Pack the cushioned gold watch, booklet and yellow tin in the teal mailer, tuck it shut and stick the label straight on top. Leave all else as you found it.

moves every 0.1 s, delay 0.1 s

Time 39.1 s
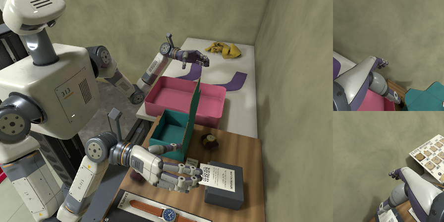C541 R512598321594522525531469410096t515488623i521606624m504606625r487607622l472604602e417663305 L535606461518513402403522486096t515512623i521394624m504394625r487393622l472396602e453667482

hold
R500499500 L500499500
R500495500e500495500 L500495500e500495500
R500490500e500490500 L500490500e500490500
R500485500e499484500 L500485500e500484500
R500481500e500481500 L500481500e500481500
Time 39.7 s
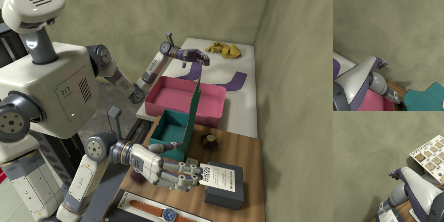C541 R512597321594522525531469410096t515488623i521606624m504606625r487607622l472604602e417661305 L535605461518513402403522486096t515512623i521394624m504394625r487393622l472396602e453665482

R500476500e502478500 L500476500e501478501
R500473500e505476500 L500472500e503476503
R500475500e503477500 L500475500e502477502
R500478500e500478500 L500479500e500479500
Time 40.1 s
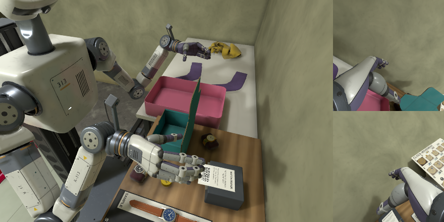C541 R512586321594522525531469410096t515488623i521606624m504606625r487607622l472604602e418652305 L535594461518513402403522486096t515512623i521394624m504394625r487393622l472396602e454656482

R500480500e499479500 L500480500e499479499
R500479500e499479500 L500478500e500479499
R500478500e500478500 L500478500e500478500
R500477500e501478500 L500478500e500478500
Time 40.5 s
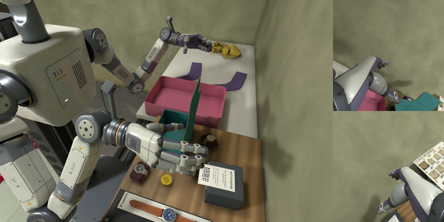C541 R512577321594522525531469410096t515488623i521606624m504606625r487607622l472604602e419643305 L535585461518513402403522486096t515512623i521394624m504394625r487393622l472396602e454647483

R500479500e500479500 L500479500e500479500
R500481500e499480500 L500480500e500480500
R500481500e499480500 L500480500e499480499
R500479500e500479500 L500479500e500479500
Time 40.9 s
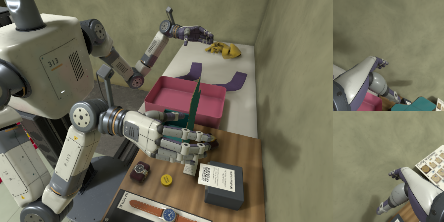C541 R512568321594522525531469410096t515488623i521606624m504606625r487607622l472604602e419634305 L535576461518513402403522486096t515512623i521394624m504394625r487393622l472396602e454638483

R500479500e500479500 L500479500e500479500
R500478500e500479500 L500479500e500479500
R500478500e500478500 L500478500e500478500
R500478500e500478500 L500478500e500478500
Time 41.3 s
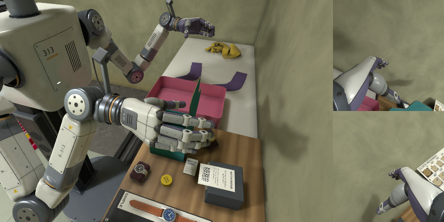C541 R512560321594522525531469410096t515488623i521606624m504606625r487607622l472604602e419625305 L535567461518513402403522486096t515512623i521394624m504394625r487393622l472396602e454630483

R500479500e499479500 L500479500e500479500
R500480500e499479500 L500480500e499479499
R500480500e498479500 L500480500e499479499
R500479500e499479500 L500479500e500478500
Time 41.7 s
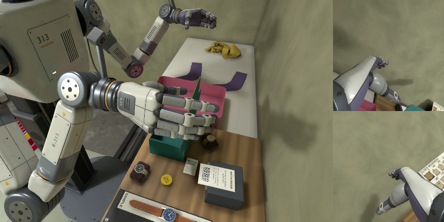C541 R512552321594522525531469410096t515488623i521606624m504606625r487607622l472604602e419616305 L535559461518514402403522486096t515512623i521394624m504394625r487393622l472396602e454621483

R500478500e500478500 L500478500e500478500
R500478500e500478500 L500478500e500478500
R500481500e498480500 L500481500e499479499
R500485500e494482501 L500485500e497482497
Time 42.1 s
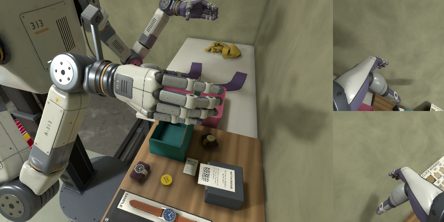C541 R512542321594522525531469410096t515488623i521606624m504606625r487607622l472604602e418607305 L535549461518513402403522486096t515512623i521394624m504394625r487393622l472396602e454612482

R500491500e495488501 L500490500e497488498
R500496500
R500499500
hold
